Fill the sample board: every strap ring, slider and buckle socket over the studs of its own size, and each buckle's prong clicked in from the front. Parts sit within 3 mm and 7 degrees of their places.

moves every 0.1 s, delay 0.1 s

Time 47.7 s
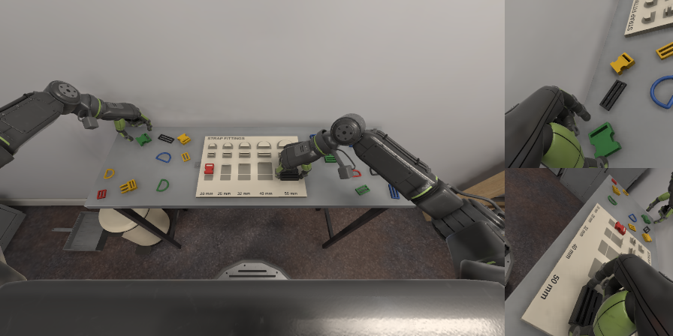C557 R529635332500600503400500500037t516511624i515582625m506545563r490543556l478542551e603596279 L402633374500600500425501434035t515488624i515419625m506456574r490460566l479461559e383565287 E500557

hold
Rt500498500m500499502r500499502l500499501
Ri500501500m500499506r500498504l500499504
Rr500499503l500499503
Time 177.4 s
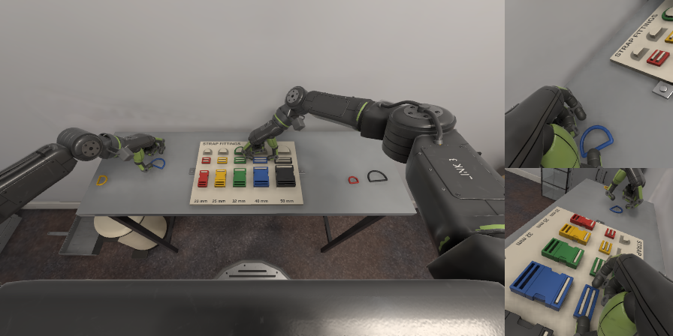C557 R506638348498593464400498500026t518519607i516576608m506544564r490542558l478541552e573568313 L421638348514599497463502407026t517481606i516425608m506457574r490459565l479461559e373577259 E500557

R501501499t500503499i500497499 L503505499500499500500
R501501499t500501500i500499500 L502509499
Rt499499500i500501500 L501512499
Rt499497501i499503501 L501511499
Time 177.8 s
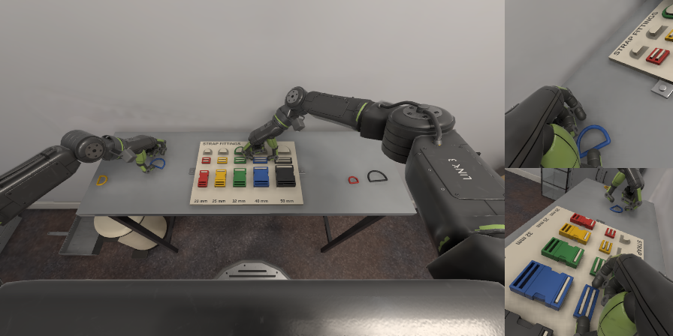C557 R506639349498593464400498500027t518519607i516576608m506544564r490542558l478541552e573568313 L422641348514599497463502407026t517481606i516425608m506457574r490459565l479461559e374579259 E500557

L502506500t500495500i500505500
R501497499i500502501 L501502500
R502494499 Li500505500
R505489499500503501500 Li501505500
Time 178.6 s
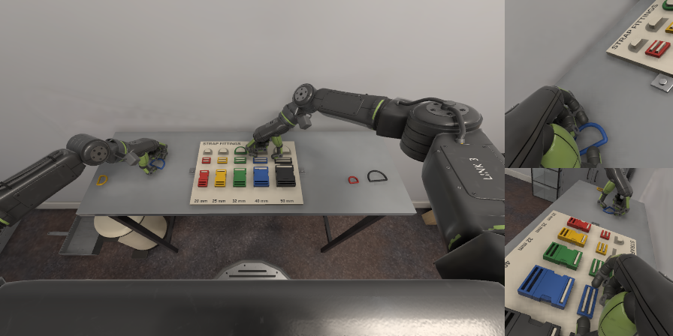C557 R511634347495594466400498509025t517520607i516576608m507543572r490540564l479539558e583564311 L422643348514599497463502407019t517479606i517432608m506457574r490459565l479461559e375580260 E500557

R567498482506537499500e574474452 Lt499498499l501500497
R569499481505538498500 Lt500496500i501505499m500500497
R564499483505536497500i500499500 L501500499501500499500m500500497r500500497l501499497
R552500485504530497500t499499499i500498499m500500499l500500499 Lm500500497
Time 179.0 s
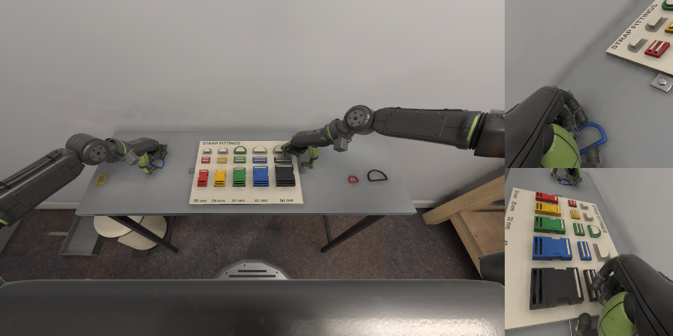C557 R537633342483596480418498558019t517523607i517571607m506543574r490540566l479539560e613552292 L422643348514599497463502407019t517478606i517431607m506457571r490459563l479461557e374580260 E500557

R538499488502523498500t500501500i500499500m499500500l500500499 Lm500500497r500500497l500500498
R530500491501518498500t500501500i500498500e513489478 L500500499m500500497r500500497l500500498
R527501492501516498500t500499500i500500501m500500501l500500501e516505472
R527502493501516498500t501500500i500501500l500500501e517516467 L500500499m500500497r499499498l500499498e500500499
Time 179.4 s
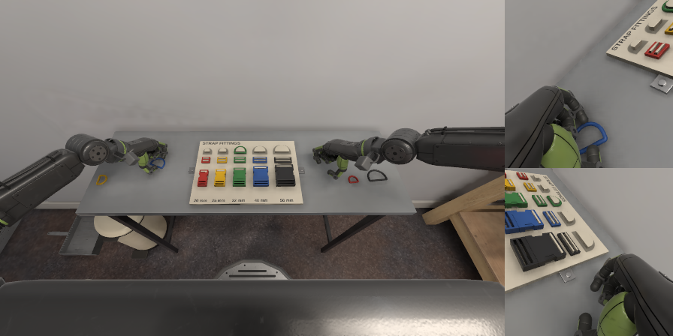C557 R558634336481598492448497585018t517524606i517569607m506543574r490540566l479539559e625545274 L422643348515599497463503407018t517477607i517431608m506456567r490459559l479460554e374580260 E500557

R533503491501519497500i500501500e517521460 L500497499e499498500
R543505489501525496500t500501500 L500492498
R542506490501524496500 L504484499
R529504493501517497500 L510478500500499500500
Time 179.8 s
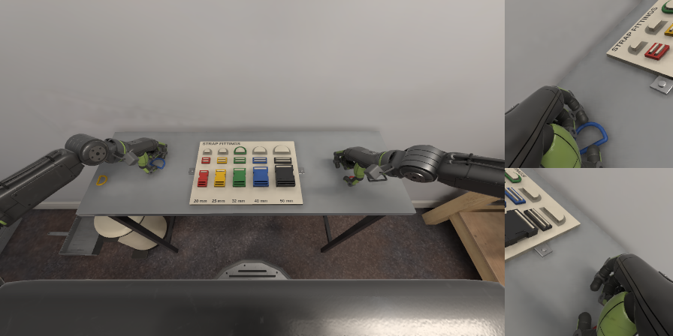C557 R574636332483599499477497597018t517524606i517570607m506543574r490540566l479539560e631552257 L422641348515599497463503407018t517477607i517431608m506456565r490459558l478459552e373579260 E500557

R515502497501509498500 L521479503500497500500
R506501499 L535485505500496500500
L548492506499495500500
L560496508499493500500
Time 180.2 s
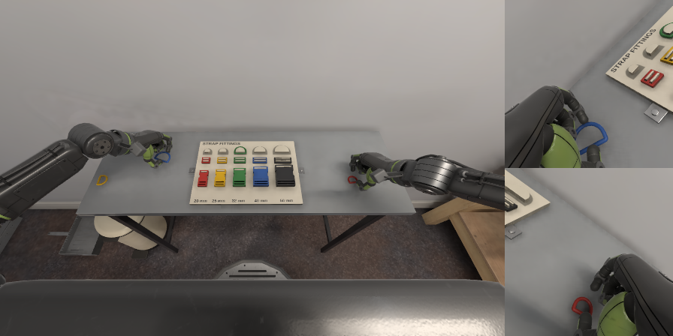C557 R580637331486599502489496599018t517524606i517570607m506543574r490540566l479539560e631552254 L434634350515599498468503405018t517477607i517431608m506456565r490459558l478459552e377583266 E500557

L566498508500492500500
L568498508500491499500
L567498509500491499500
L568499508500492500500
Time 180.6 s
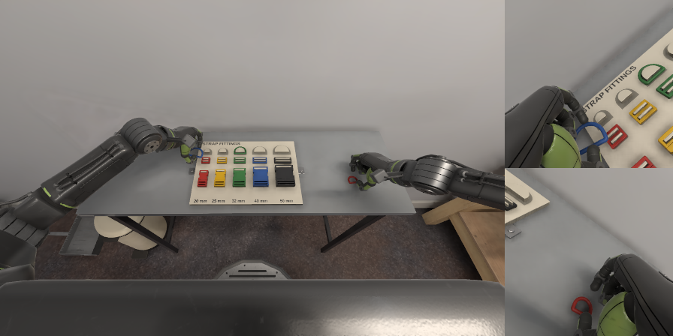C557 R580637331486599502489496599018t517524606i517570607m506543574r490540566l479539560e631552254 L462633353517599498480502402018t517477607i517431608m506456565r490459558l478459552e396597280 E500557

L567499508500492500500
L566501509500492499500e559513528
L562504508500492499500e556508523
L553506506501493500500
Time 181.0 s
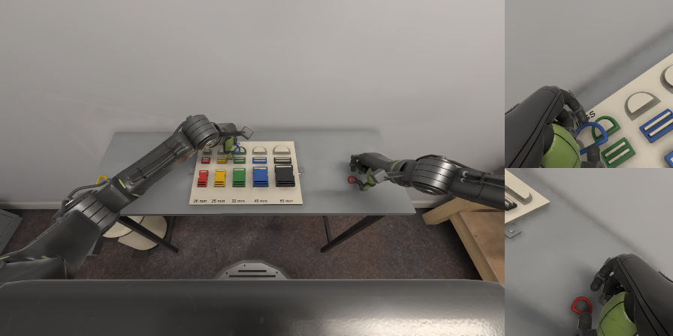C557 R580637331486599502489496599018t517524606i517570607m506543574r490540566l479539560e631552254 L492633357518598499492501400018t517477607i517431608m506456565r490459558l478459552e421604292 E500557

L540506504501495500500
L525504502500497499500
L512502501
L504500500
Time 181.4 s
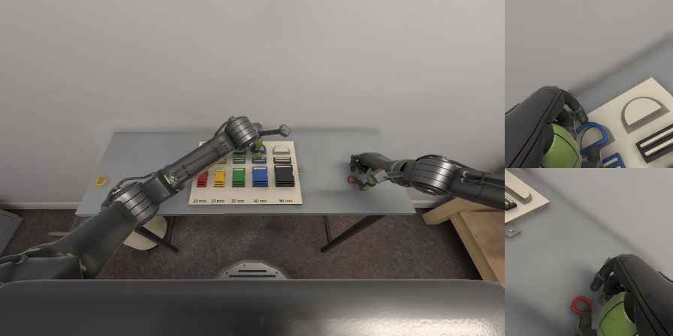C557 R579637331486599502489496599018t517524606i517570607m506543574r490540566l479539560e630552254 L507636359518598500499500400018t517477607i517431608m506456565r490459558l478459552e433605294 E500557

L500499500501500500500
hold
hold
hold
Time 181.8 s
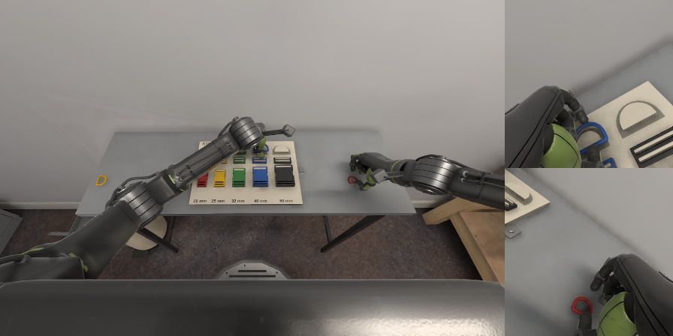C557 R579637331486599502489496599018t517524606i517570607m506543574r490540566l479539560e631552254 L508636359518598501499501400018t517477607i517431608m506456565r490459558l478459552e434605294 E500557

L498499499
R498499499 L497499499
R497498499 L497499499
hold
R499499499
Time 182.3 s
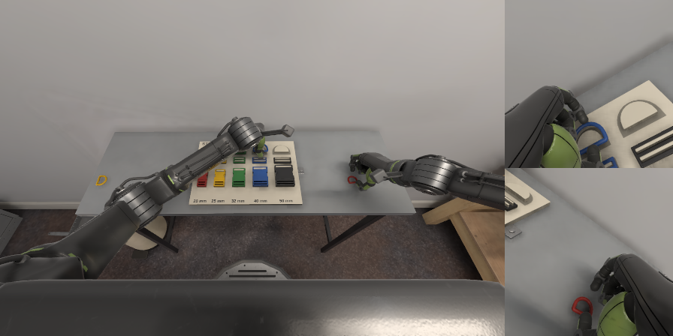C557 R579637331486599502489496599018t517524606i517570607m506543574r490540566l479539560e631552254 L508636359518598501499501400018t517477607i517431608m506456565r490459558l478459552e433605294 E500557

hold
L499499499
L498500499499500499500
L497500500498501498500
L497501500
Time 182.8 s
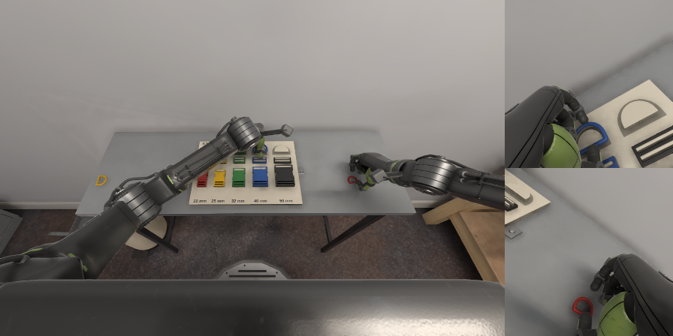C557 R579637331486599502489496599018t517524606i517570607m506543574r490540566l479539560e631552254 L507636359519598499498500400018t517477607i517431608m506456565r490459558l478459552e433605294 E500557

L498501500499500499500
L499501499499500499500
L500501499
L499503499
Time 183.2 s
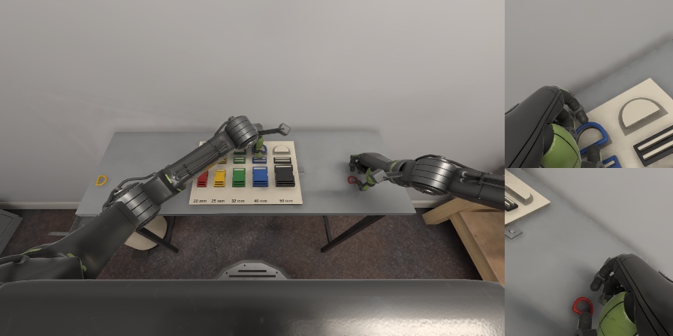C557 R579637331486599502489496599018t517524606i517570607m506543574r490540566l479539560e631552254 L507637359520598498498498400018t517477607i517431608m506456565r490459558l478459552e432605294 E500557

L499503499
L499502499
L499501499
hold
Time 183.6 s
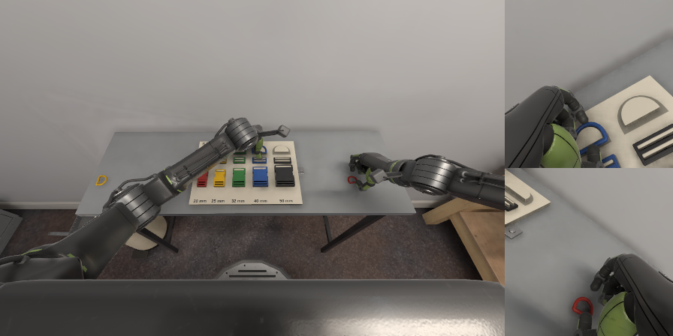C557 R579637331486599502489496599018t517524606i517570607m506543574r490540566l479539560e631552254 L507639359520598498498498400018t517477607i517431608m506456565r490459558l478459552e432606293 E500557

hold
R499501500500501499500 L499501499t500499499i500503499
R499505500 L499502499t499500500i500501500
R499509500 Lt500502500i500498500
R499512500 Lt499505501i500496500
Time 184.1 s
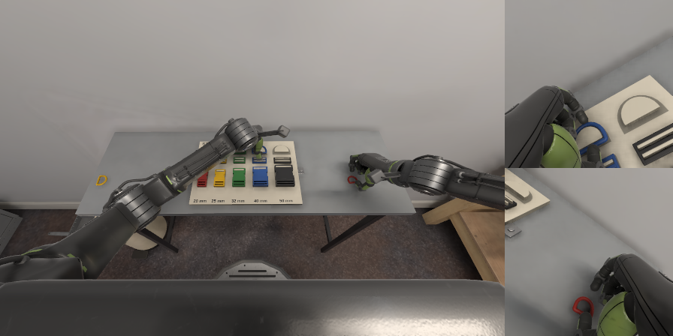C557 R579639331486599502490497599018t517524606i517570607m506543574r490540566l479539560e630553256 L507639359520598498498498400019t518477607i517431609m506456565r490459558l478459552e433606294 E500557

R499510500 L500499499t499504500
R499506500t501505500i501495500 L499495498
R500503499 L496489497501501500500t500503500
Rt501504501 L491485497501503500500t500498500i500501499m500500510r500501508l500502507
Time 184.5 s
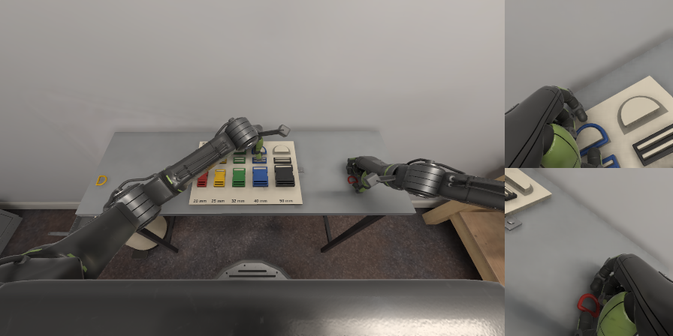C557 R579642332486599502489497599017t517524605i517569607m506543574r490540566l479539560e630554257 L507638359520598498498498400024t517481607i517427609m506456565r490459558l478459552e433605294 E500557

Ri500495500 L480488496500507500500t500497499i500504498m500500509l501502506
Rt500502501 L466493493500511500500i500501499m500500508l500501506
R499502499t500500501i499500500 L450497489500515500500i500502499m500499502e446491486
Ri500499499m500500499l500500499 L439499485500519500500t500499500i500499500m500500501r500500501l500500501e436485480
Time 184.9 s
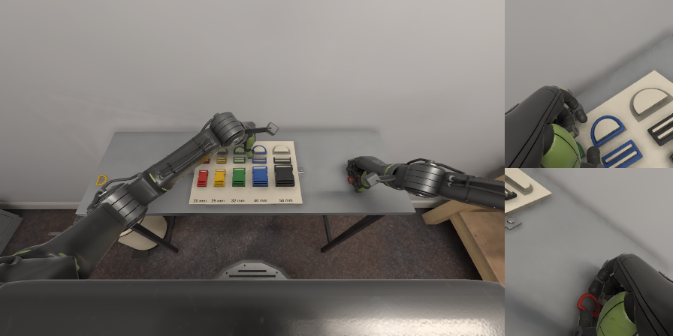C557 R579642332486599502489497599012t517527606i518564608m506543574r490540566l479539560e630554258 L496634357520598496485499401021t517479606i517429607m506457574r490460565l478461559e416603291 E500557

Rt500502499i501497498m500500497r500500497l500500497 L434499484500522500500i500499501e434479474
Rt500502500l501500497 L433499484500523500500
Rt500503500i501496499m500500497r500500497 L431499484500522500500
R500501499t500502500m500500497r500500497l501501498 L431499484501522500500
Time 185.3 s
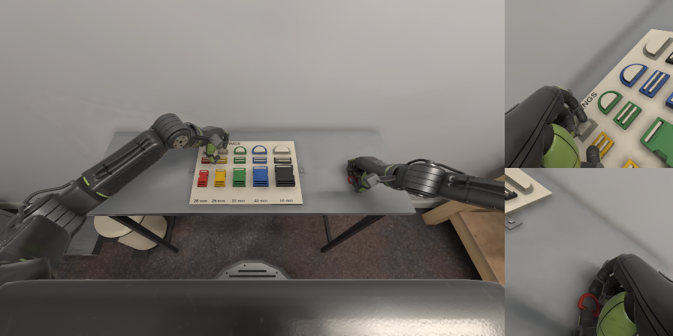C557 R579642332487599502489497599011t517528605i518565607m506543572r490540563l479539557e630554258 L468634350516598491455500411020t517478606i517428608m506457574r490460566l478461560e390592279 E500557

Rm500500497l500500498 L431499484501522499500
R500499499m500500497r500500497l500500498 L431499484500523499500
R500495499m500500497r500501497l500500498 L431499485500523500500
R498489500 L432499485501522500500
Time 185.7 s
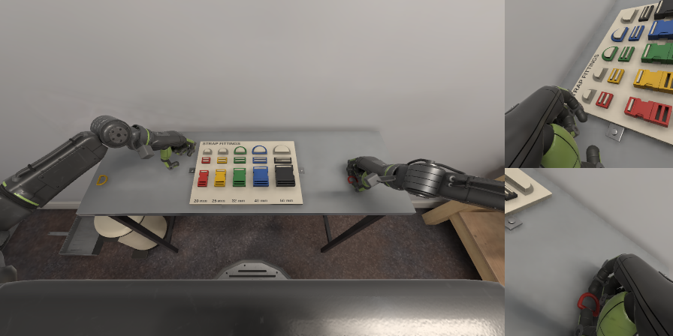C557 R580642332487599502490497599011t518528606i518565608m506544568r490540560l479539555e630554257 L437634343512598488428501431020t517478606i517428608m506457574r490460566l478461560e376581267 E500557

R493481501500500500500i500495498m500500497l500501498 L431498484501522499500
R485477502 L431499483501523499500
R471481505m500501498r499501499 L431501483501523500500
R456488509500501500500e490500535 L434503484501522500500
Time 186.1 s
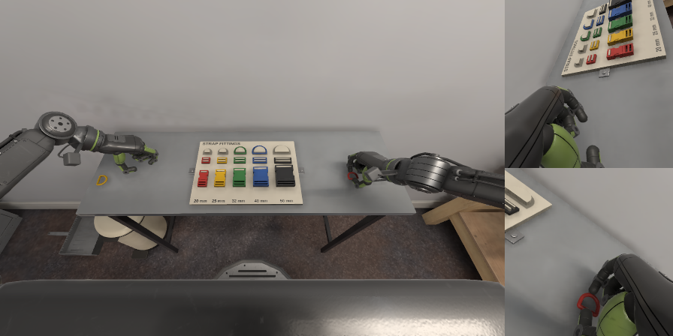C557 R576636332486599502490497599011t518528606i517565608m506544565r491541558l479540553e631553257 L411634338509599487411502455020t517478606i517428608m506457574r490460566l478461560e373577263 E500557

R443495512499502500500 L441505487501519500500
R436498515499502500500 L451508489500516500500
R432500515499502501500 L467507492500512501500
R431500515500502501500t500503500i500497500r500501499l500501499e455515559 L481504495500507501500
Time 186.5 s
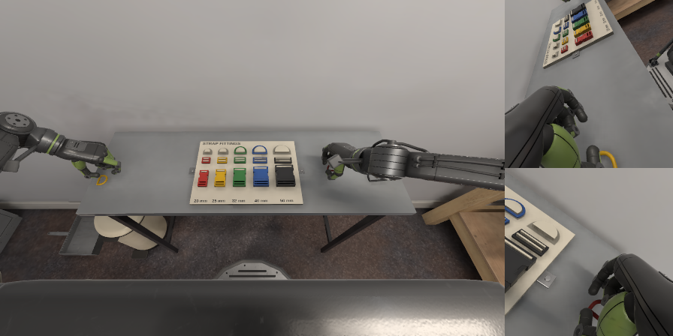C557 R553633338486599501492498600009t517529606i518561607m506545564r490541558l478541553e623555277 L385637332507599486402504482020t517478606i517428608m506457574r490460566l478461560e375576267 E500557

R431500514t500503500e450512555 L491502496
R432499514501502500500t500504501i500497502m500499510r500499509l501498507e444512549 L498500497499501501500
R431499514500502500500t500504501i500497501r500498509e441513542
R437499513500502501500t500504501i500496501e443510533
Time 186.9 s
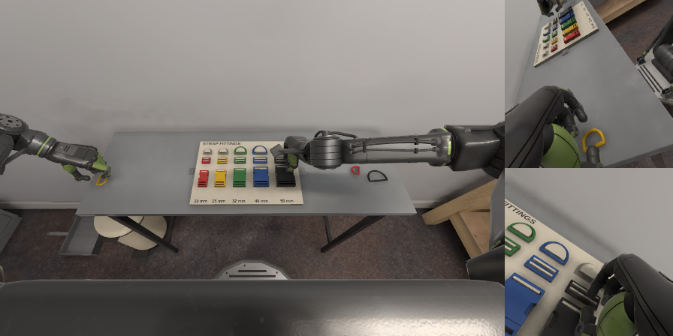C557 R523633345485599501495498600004t517532606i518558607m506544566r490541559l478541553e602561300 L380638330505599486401504488020t517478606i517428608m506457574r490460566l478461560e376577269 E500557

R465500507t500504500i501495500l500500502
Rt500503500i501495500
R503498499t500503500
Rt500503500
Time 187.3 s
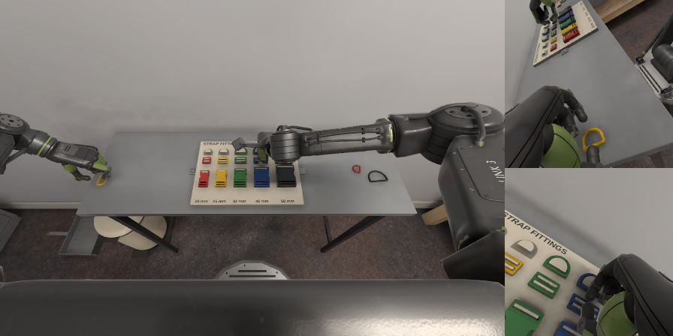C557 R506633348485599501497499600000t518537606i519553608m506543574r490540566l479539559e587564309 L380639330505599486401503488020t517478606i517428608m506457574r490460566l478461560e377577269 E500557

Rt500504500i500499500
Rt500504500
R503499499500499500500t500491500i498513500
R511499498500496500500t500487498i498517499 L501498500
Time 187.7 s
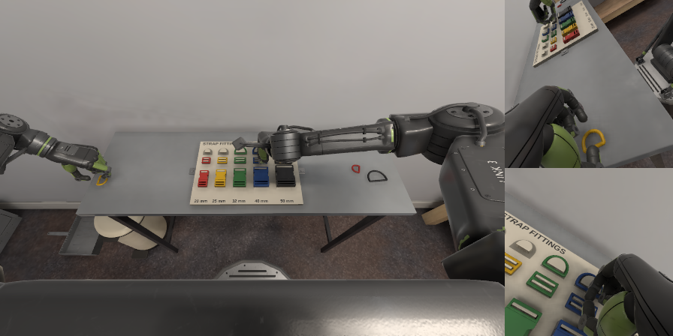C557 R506633349485599501497498600000t517540607i519552608m506543574r490540566l479539560e587564309 L380638330505599486401503488020t517478606i517428608m506457574r490460566l478461560e376577269 E500557

R524499497500490500500t500485499i498515499 L502497501
R540499496500484500500 L502498501501501501500
R553499495500478500500e549479470 L502498501
R561499494500474500500e547471466
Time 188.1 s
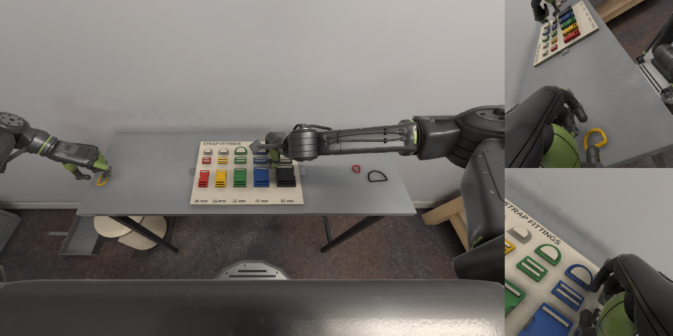C557 R516633348485599499483498598016t517525606i517569608m506544574r490540566l479539560e598561303 L380638331504599486401503489020t517478606i517428608m506457574r490460566l478461560e377577270 E500557

R559499494500474501500e537467469
R543499496500482501500
R526498499501489500500
R517499498500492500500
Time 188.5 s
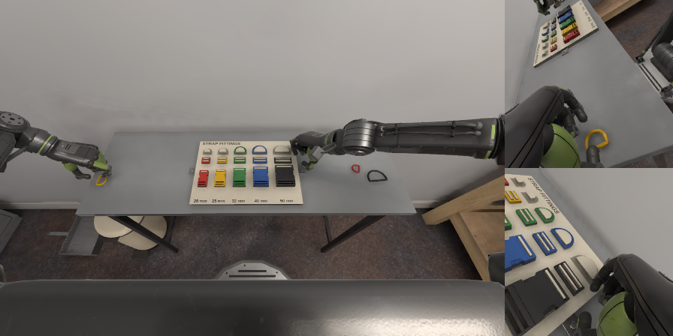C557 R538633346486599495450498587017t517524606i517569607m506544574r490540566l479539560e613549291 L380638331504599486401502489020t517478606i517428608m506457574r490460566l478461560e376577270 E500557

R517499498500493500500
R518500497500493500500
R518499498500493500500e496481502
R518499499500493499500
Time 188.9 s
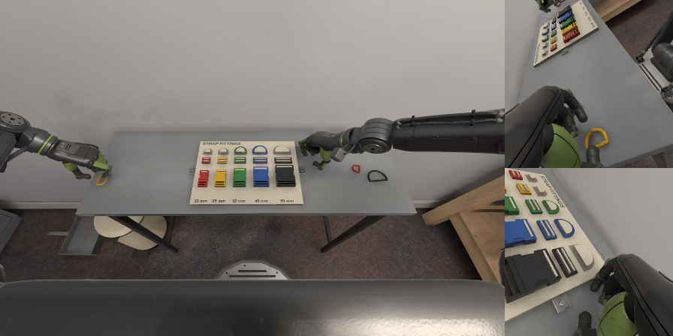C557 R546633345487599493440497580017t517524606i517569607m506544574r490540566l479539560e614541289 L380638331504599486401503489020t517478606i517428608m506457574r490460566l478461560e377577270 E500557

R517500499500493499500
R519500497500491500500
R529500496500487501500
R538501496501483501500e518534471
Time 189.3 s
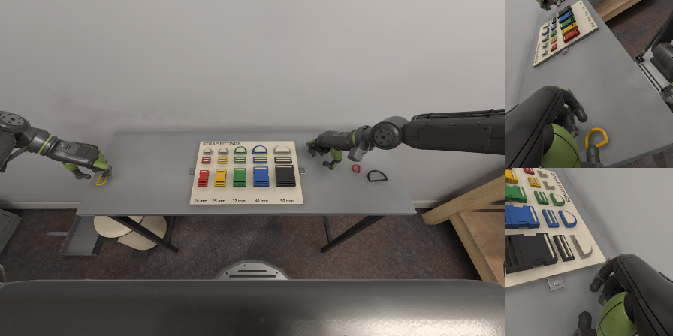C557 R554633344488599492432498573017t517524606i517569607m506544574r490540566l479539560e618544285 L380638331504599486401503489020t517478606i517428608m506457574r490460566l478461560e377577270 E500557

R541501496501482500500e512530477
R544503496501481500500e506523486
R547506496501479500500e501517495
R542506496501481500500e498512502
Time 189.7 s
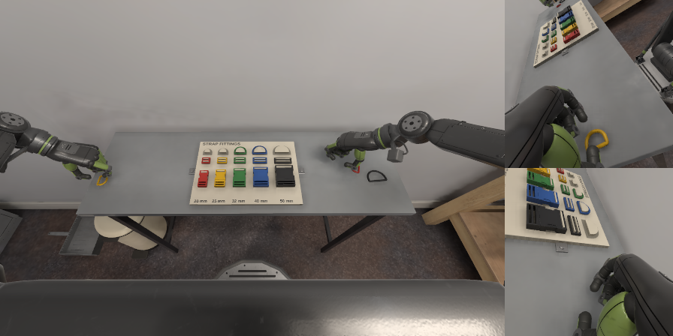C557 R571634343490599490415497553017t517524606i517569607m506544574r490540566l479539560e624556275 L380638331504599486401502489020t517478606i517428608m506457574r490460566l478461560e376577270 E500557

R529504497500486500500
R516502498500492500500
hold
R501499499
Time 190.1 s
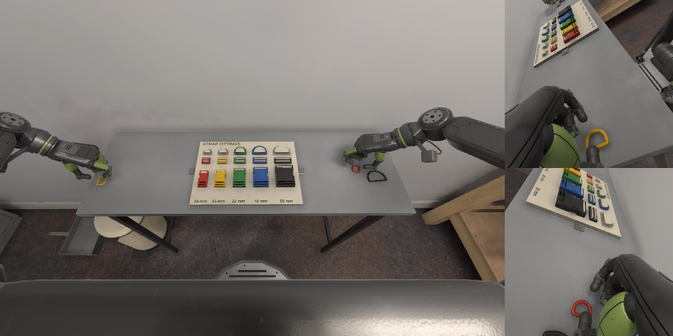C557 R585637341492599488406496534017t517524606i517569607m506544574r490540566l479539560e623560275 L380638331504599486401502489020t517478606i517428608m506457574r490460566l478461560e376577270 E500557

hold
hold
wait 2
R501500500 L501499499
L502499499
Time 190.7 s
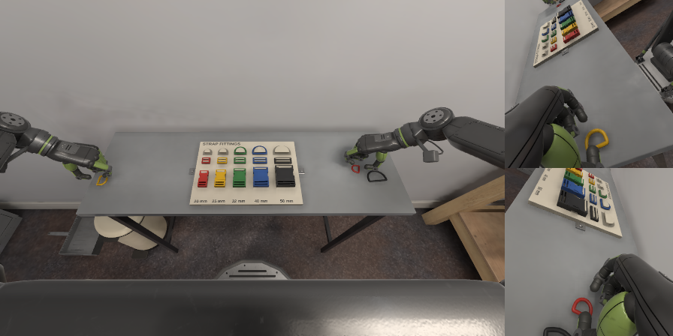C557 R585637342493599488406497534017t517524606i517569607m506544574r490540566l479539560e623560275 L380638331504599486401502489020t517478606i517428608m506457574r490460566l478461560e376577270 E500557

hold
hold
hold
R500502499500499500500
R499505499500498500500
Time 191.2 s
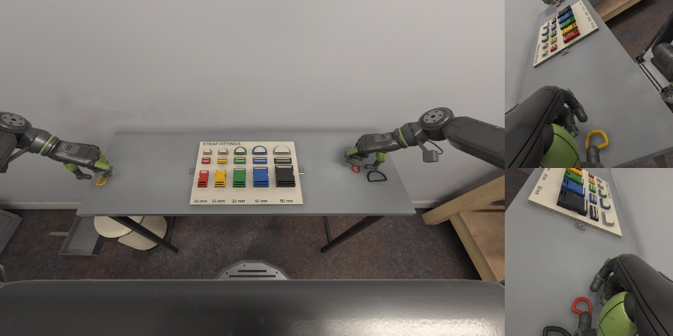C557 R585638342493599488406497533017t517524606i517569607m506544574r490540566l479539560e623560275 L380638331504599486401502489020t517478606i517428608m506457574r490460566l478461560e376577270 E500557

R499510499500498500500
R500513499
R500511499
R500507499501499500500t500505500i501495500
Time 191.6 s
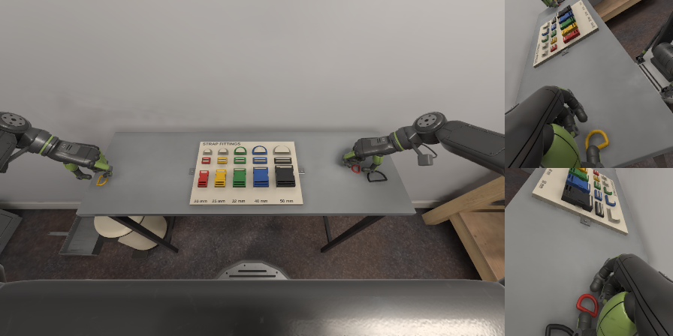C557 R585642342493599488405497532017t517524606i517569607m506544574r490540566l479539560e622562277 L380638331504599486401502489020t517478606i517428608m506457574r490460566l478461560e376577270 E500557

hold
hold
Rt500504500i500495500
R501504498t500499500i500499500
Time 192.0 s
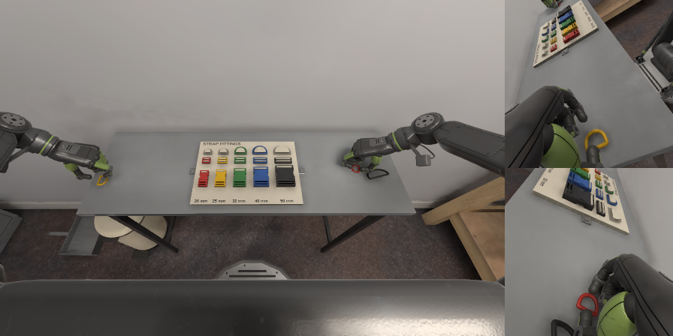C557 R585642342494599489405497531012t517528606i518565608m506544574r490540566l479539560e622563277 L381638331504599486401503489020t517478606i517428608m506457574r490460566l478461560e377577270 E500557

Rt500501499i500497498m500500499r500500499l500500499
Ri500496498m500500497r500500497l501500497
hold
R501502498500501500500m500500497r500500497
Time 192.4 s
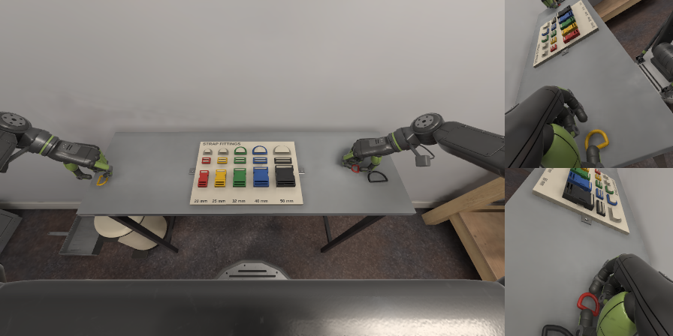C557 R585643342493599489405497531011t517528605i518565607m506544572r490540564l479539558e621563277 L381638331504599486401502489020t517478606i517428608m506457574r490460566l478461560e377577270 E500557

R501502498500505500500m500500497r500500497l500500497
R500501497500510501500
R498501497499518501500m500500497r500500497
R496501497499526500500m500500497l500501498
